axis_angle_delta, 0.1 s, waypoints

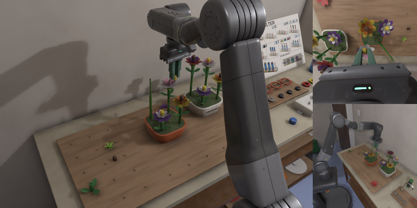R 641 69 272, 0 0 -100, -44 90 0, 15. Base. Camera -200 301 794, 78 -15 -60, -19 -98 0

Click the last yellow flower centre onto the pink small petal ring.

position: 2.1 1.4 -0.5; rotation: -0.01 -0.38 0.93 0.4; gripper: 0.0
base: 0.0 0.0 0.0
